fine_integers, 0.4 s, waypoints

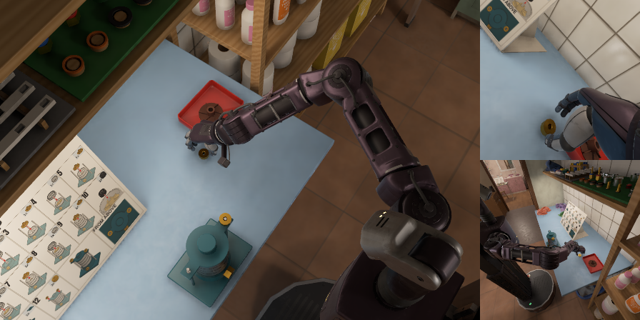R 579 -152 43, 0 0 -100, 97 23 0, 39, tips 13 14 105, 20 65 105, 5 66 105, -8 34 56, -18 33 50. Base. Camera 160 277 1305, 24 -33 -91, -81 -59 1
57946,-15223,4272,19503,24556,-14,3905,1272,1372,10452,2003,6524,10528,487,6551,10509,-825,3369,5565,-1793,3276,5007,0,0,0

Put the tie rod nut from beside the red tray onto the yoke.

58091,-15385,1489,19505,24553,-12,3905,1201,1373,10461,1998,6512,10527,483,6556,10505,-832,3372,5550,-1755,3308,4917,0,0,1
